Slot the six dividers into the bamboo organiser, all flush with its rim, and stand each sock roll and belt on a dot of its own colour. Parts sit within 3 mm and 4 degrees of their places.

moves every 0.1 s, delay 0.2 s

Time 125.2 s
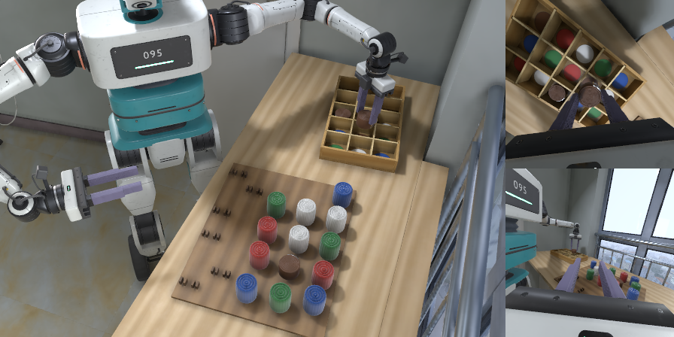C547 R431723453594500533533500406044e313696476 L593761552500600500548500412055e546695611

L500502500501500497500
L500505500503499494500
L500508501504499492500
L500511501505500491500
L500516500504500492500
L500519500503500495500
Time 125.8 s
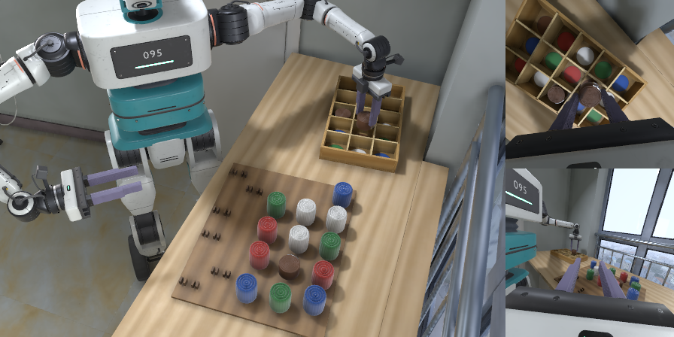C547 R431723453594500533533500406044e313696476 L593763552508600504549500413055e545694612

L500517500502500497500e502501497
L500512500e501502498
L500507500e500503499
L500505500e500501500
L500504500
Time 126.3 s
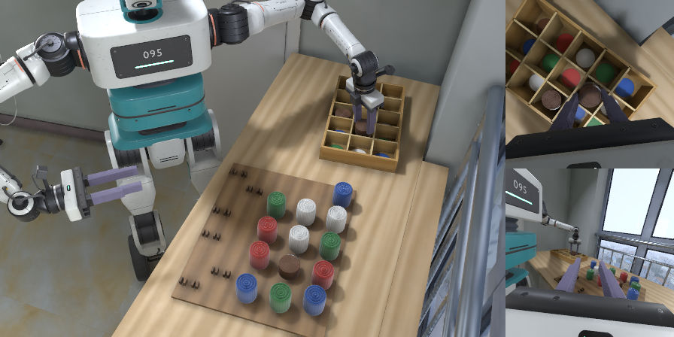C547 R431723453594500533533500406044e313696476 L593772552517598509549500413055e546694611

L500503500
L498501499
L497500498500500501500
L498501499497500505500
L498502499495500509500
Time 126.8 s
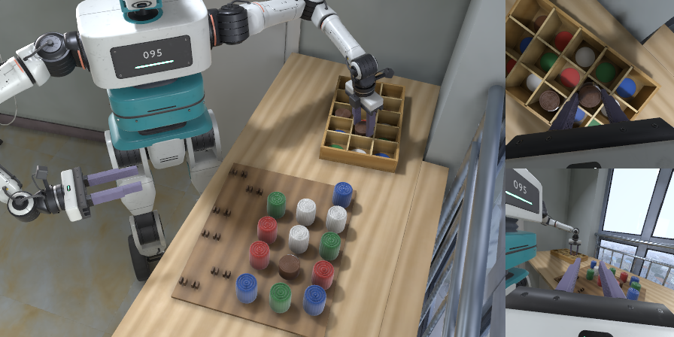C547 R431723453594500533533500406044e313696476 L593774552517598509549500413055e546694611

L499504500494500511500
L499504500494500510500
L499503499496500506500
hold
hold
